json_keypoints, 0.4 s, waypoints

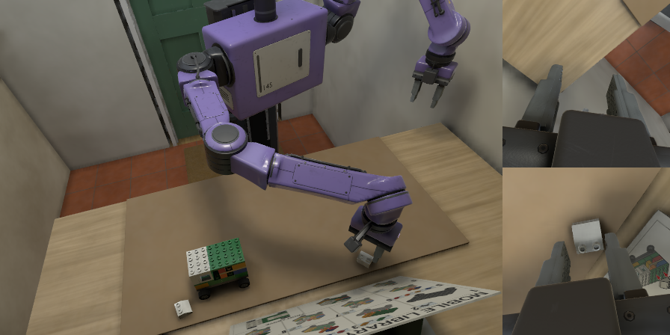R 619 -118 57, 0 0 -100, 94 34 0, 39. L 396 328 175, 0 0 -100, -95 -30 0, 48. Base. Camera 826 -497 754, -63 31 -71, 53 84 -10
{"right": {"points": [618.9, -117.0, 177.1, 590.9, -127.6, 57.2, 646.3, -107.5, 57.0]}, "left": {"points": [396.4, 328.2, 295.3, 363.5, 317.9, 175.4, 428.7, 338.7, 175.3]}, "base": [0.0, 0.0, 0.000]}

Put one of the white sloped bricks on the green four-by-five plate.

{"right": {"points": [619.7, -117.4, 148.4, 592.0, -127.5, 28.4, 647.4, -107.2, 28.4]}, "left": {"points": [396.2, 328.0, 295.4, 363.2, 317.7, 175.5, 428.5, 338.5, 175.3]}, "base": [0.1, 0.0, 0.000]}
